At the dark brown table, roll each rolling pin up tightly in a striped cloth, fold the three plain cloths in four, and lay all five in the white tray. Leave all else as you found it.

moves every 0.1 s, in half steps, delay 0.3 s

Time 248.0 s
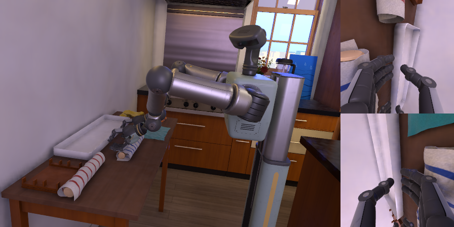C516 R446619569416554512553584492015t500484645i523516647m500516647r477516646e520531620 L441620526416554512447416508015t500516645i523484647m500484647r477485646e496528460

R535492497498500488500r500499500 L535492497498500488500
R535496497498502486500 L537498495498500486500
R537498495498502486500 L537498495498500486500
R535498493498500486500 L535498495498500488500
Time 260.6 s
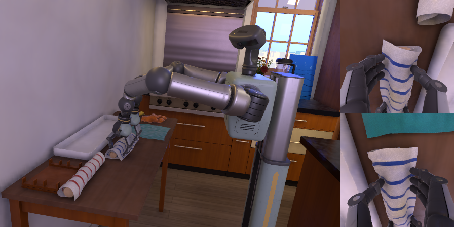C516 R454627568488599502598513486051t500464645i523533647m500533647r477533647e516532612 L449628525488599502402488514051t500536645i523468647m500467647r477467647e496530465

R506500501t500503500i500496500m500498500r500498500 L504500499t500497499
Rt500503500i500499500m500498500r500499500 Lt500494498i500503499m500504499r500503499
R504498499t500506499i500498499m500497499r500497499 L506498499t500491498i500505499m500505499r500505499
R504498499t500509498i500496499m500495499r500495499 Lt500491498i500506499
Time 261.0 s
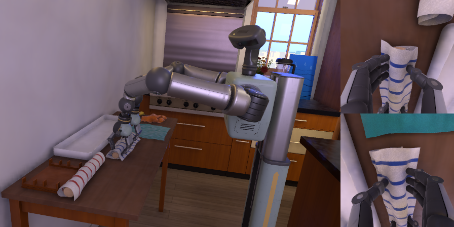C516 R455627568488599502598513486040t500470645i523527647m500527647r477527647e516532613 L450629525488599502402488514036t500529645i523475647m500475647r477475647e496530465

R506498499t500509498e497498492 L506500499m500505499
Re499496494 L506500499
R506498499t500509498i500496499m500495499 L506500499
R508500499r500495499 L508500499
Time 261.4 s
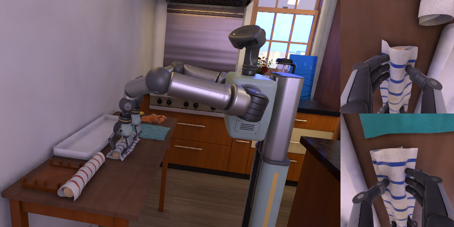C516 R455627568488599502598513485033t500474645i523525646m500525646r477525646e517532613 L450628525488599502402488514033t500527645i523476647m500476647r477477646e496530464

R510500499 L510500499
R512500500500500498500t500508498 L512500500
R512500498r500496499 L514500498498500498500t500492498
R514500498500500498500i500497499m500496499 L516500498i500504499
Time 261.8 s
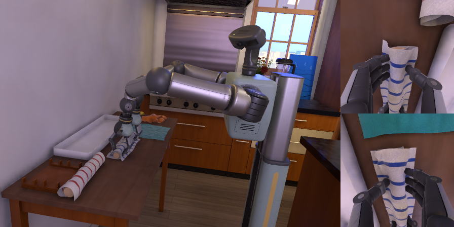C516 R456627568487599502598513485033t500474645i523524646m500524647r477525646e517531613 L451628525488599502402488514033t500527645i523476647m500476647r477477646e496530464

R518500498499500496500t500508498 L516500498501500496500m500504499
R520500499 L518500498501500496500
R521500497501500496500 L521500497499500496500
R521498497501500496500 L523500497499500496500
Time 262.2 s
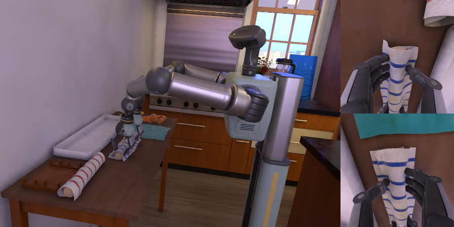C516 R459627567489599502598511486033t500474645i523524646m500524647r477525646e517531614 L454628525489599502402489514033t500527645i523476647m500477647r477477646e496530463

R521500497499498494500 L521502495499500494500
R523500497 L523500495
R521500497499500496500 L521500497501500496500
R514500498 L514500498
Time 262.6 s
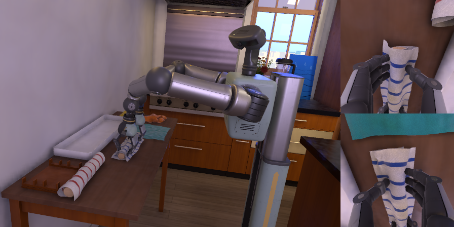C516 R463627567492600502599508486033t500474645i523524646m500524646r477524646e518531615 L458628524492600501401492514033t500527645i523476647m500477647r477477646e496530462

R506500499r500496499
hold
Lt500493498
hold
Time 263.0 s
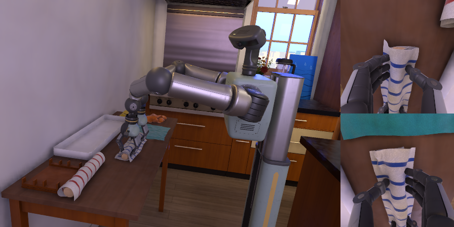C516 R466627566494600501599506486033t500474645i523524646m500524646r477524646e518531616 L461628523494600501401494514033t500527645i523476647m500477647r477477646e496530461

R504500501 L504502501
R510500499501500496500 L508502499499500496500t500492498
R514500498501500494500 L516502498499500494500
R519500496499500492500e497496492 L521502497499502492500t500491498i500505499
R523500497499500492500e499488492 L523502497499502492500r500504499
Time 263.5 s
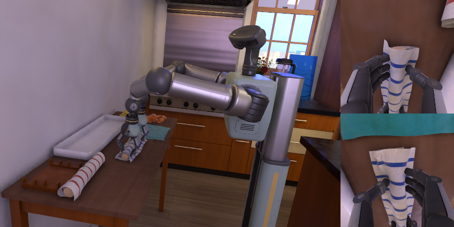C516 R467627566496600501599504486033t500474645i523524646m500524646r477524646e518531616 L461628523496600501401495514033t500527645i523476647m500477647r477477646e496530461

R523500497499500492500m500495499e499490492 L523502497499500492500
R525500497499500492500i500496499e499494494 L525502497499500490500
R525500495499500492500 L525504497497500490500e500494512
R525500497499500490500 L525504497497500490500e501492510
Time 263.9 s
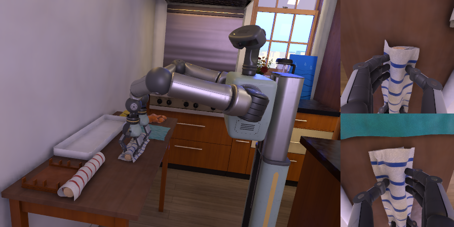C516 R471627566501600500599499486033t500474645i523524646m500524646r477524646e518529615 L466628523501600500401501514033t500527645i523476647m500477647r477477646e496530461

R523502497497500490500 L525504497499500492500e501494510
R519502496497500492500 L521504497499500492500e501494508
R517500496499500494500 L519504496499500492500
R512500498501500494500 L514504498499500494500
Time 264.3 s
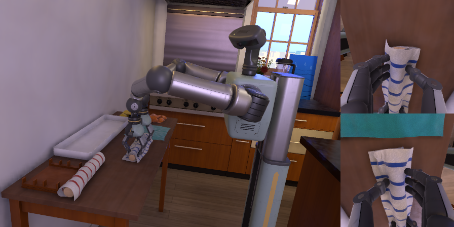C516 R476627565508600499599492486033t500474645i523524646m500524646r477524646e518528615 L470628522508600499401508514033t500527645i523476647m500477646r477477646e496528462

R508502497
hold
hold
hold
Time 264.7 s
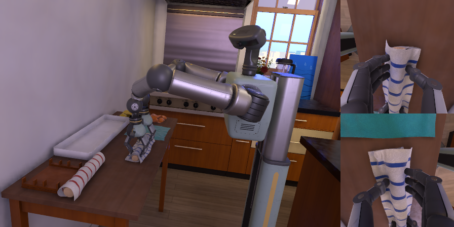C516 R478627565512599499598488486033t500474645i523524646m500524646r477524646e518529615 L473628522512599498402512514033t500527645i523476647m500477646r477477646e497527462

hold
B492500499
B478500499
B467500498
Rt500510497 Lm500505499 B467500498
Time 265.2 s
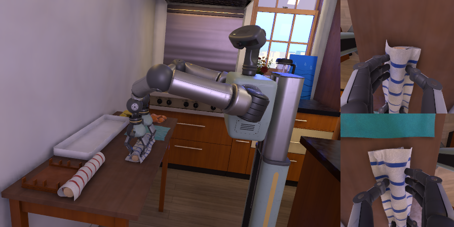C516 R478627565512599499598488486033t500474645i523524646m500524646r477524646e519529614 L473628522512599498402512514033t500528645i523476647m500476646r477477646e497527462

B479500499
R494502501t500509498
hold
Rt500505499m500496499 Lt500494498i500504499m500503499r500503499
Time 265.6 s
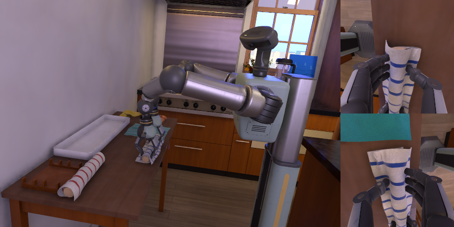C516 R494626563511599499598489485031t500476644i523523646m500524646r477523646e532529613 L488628520511599498402511514032t500527645i523477647m500477646r477477646e510528461

Rt500503500i500498500m500497500r500497500 Lt500497500i500503500m500502500r500502500
Rt500505499i500496500m500495499r500496500 Lt500494499i500505499m500504499r500504499
Rt500507498r500495499 Lt500491498i500506499m500506499r500505499
Rt500506498 Lr500505499
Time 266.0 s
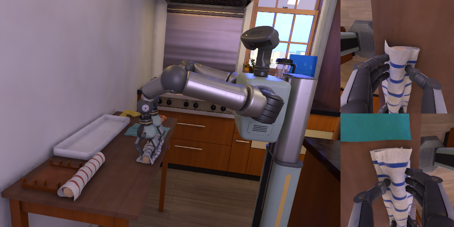C516 R490627563513599499598487485032t500476644i523525646m500525646r477525646e531529613 L485629521512599498402512514034t500527645i523475647m500476647r477476646e509528461

Rr500496499
Rt500505499i500497500
Lt500491498
R502498500t500507498i500497499 L502498500m500505499
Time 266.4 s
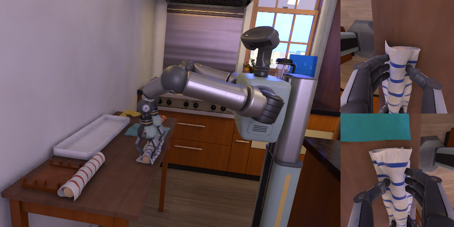C516 R491627563512599499598488485032t500475644i523524646m500524646r477524646e531529613 L485629521512599498402512514034t500527645i523476647m500476647r477476646e509528461

Rt500505499i500498500m500497500r500497500 Lt500493498i500504499m500504499r500503499
R502500498t500499500i500502500m500502500r500502500e499496494 L500498500t500498499i500499500m500499500r500498500
R502500498498498500500t500494500i500506500m500506500r500506500e499490492 Lt500504500i500494500m500494500r500493500
Rt500492500i500507500m500507500r500507500e499490492 Lt500506500i500493500m500493500r500492500
R502492500499500504500t500492500i500506500 L502492500500500502500i500494500m500493500
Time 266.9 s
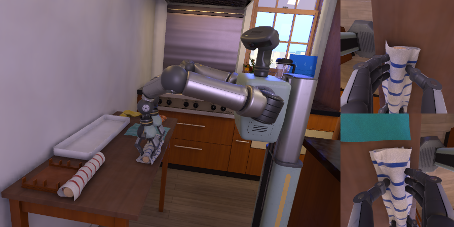C516 R491626563512599499598488485032t500475644i523524647m500524646r477524646e531528613 L485628521512599498402512514033t500527645i523476647m500476647r477477646e509528461

R504484501501500508500t500495500i500503500 L502484500501500506500m500496500
R504476501502500514500t500498500 L504476501502500514500
R506472499503500521500 L506472499503500523500
R506470499504500527500 L506470499504500529500
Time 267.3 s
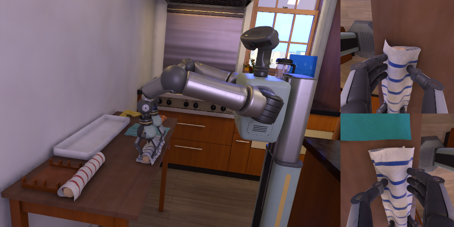C516 R491626563511599498598489486045t500468645i523531647m500531647r477530646e532525614 L485627521511599498402511514045t500532645i523469647m500469647r477469646e510526460

R506474499506500533500 L506472499504500533500
R504480499504500527500 L504480499503500525500
L502492500503500510500
R500498500500500502500 L500498500
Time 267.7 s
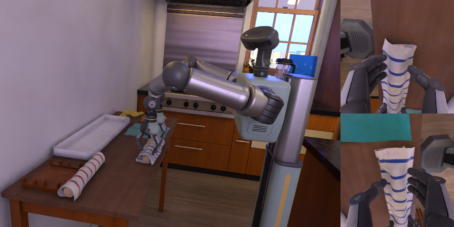C516 R491620563493600501599507486047t500467645i523531647m500531647r477531646e536521619 L485622521493600501401493515047t500533645i523469647m500468647r477468646e511522454

hold
Li500501500m500501500
R504494499501500508500t500503500i500496500m500496500r500497500 L502494500501500510500t500496500i500504500m500504500r500503500
R504486499503500521500t500507500i500493500m500493500r500493500e507486505 L502486500503500523500t500493500i500508500m500508500r500507500
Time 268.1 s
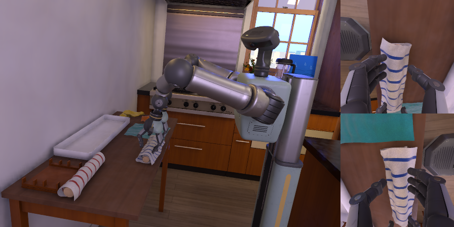C516 R491618563484599502598516486047t500467645i523531647m500531647r477531646e537520620 L485620521485599502402485514047t500533645i523468647m500468647r477468646e512521453

R504484501504500531500t500510500i500490500m500490500r500490500e509482505 L502482500504500531500t500490500i500510500m500510500r500510500
R504486501504500533500t500511500i500488500m500489500r500489500 L504484499504498531500t500488500i500512500m500511500r500511500
R502492500504500531500t500511500i500490500m500490500r500489500 L504490499506498531500t500489500i500506500m500507500r500511500
R502496500506500531500t500502500i500498500m500499500r500499500 L502496500506500533500t500495500i500506500m500506500r500505500
